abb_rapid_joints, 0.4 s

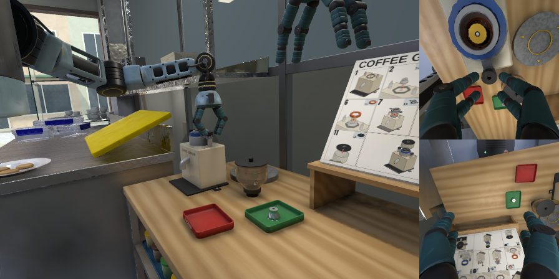R joints 98 12 -74 57 -93 109 136, 564 -78 389, 0 0 -100, 0 100 0, 112, tips 19 -66 131, 19 66 131, -19 66 131, -19 -66 131. L joints 63 53 -56 78 -104 97 14, 538 350 207, -1 -8 -100, 100 -9 0, 32, tips 19 24 131, 19 -24 131, -19 -23 131, -19 23 131. Torso joints 738. Base. Camera 256 -387 324, 35 92 -18, 93 -36 -6
T_ROB_R: MoveAbsJ [98.3,11.8,-74.3,56.9,-92.7,109.0,135.8], vmax, fine, tool0;
T_ROB_R: g_MoveTo 111.7;
T_ROB_R: Set_thumb [18.6,-65.8,131.2];
T_ROB_R: Set_index [18.6,65.7,131.2];
T_ROB_R: Set_middle [-18.6,65.7,131.2];
T_ROB_R: Set_ring [-18.6,-65.7,131.2];
T_ROB_L: MoveAbsJ [62.7,52.6,-55.6,77.8,-104.1,96.8,14.5], vmax, fine, tool0;
T_ROB_L: g_MoveTo 31.6;
T_ROB_L: Set_thumb [18.9,23.6,131.1];
T_ROB_L: Set_index [18.6,-24.2,131.4];
T_ROB_L: Set_middle [-18.6,-23.2,131.1];
T_ROB_L: Set_ring [-18.6,23.0,131.2];
Set_torso [738.1];
Set_base [0.0,0.0,0.0];

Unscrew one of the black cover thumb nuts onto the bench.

T_ROB_L: MoveAbsJ [63.0,52.3,-55.7,77.4,-104.0,97.1,12.9], vmax, fine, tool0;
T_ROB_L: g_MoveTo 25.2;
T_ROB_L: Set_thumb [18.9,18.6,131.1];
T_ROB_L: Set_index [18.6,-18.2,131.4];
T_ROB_L: Set_middle [-18.6,-18.2,131.1];
T_ROB_L: Set_ring [-18.6,18.5,131.1];
Set_base [-0.1,0.0,0.0];
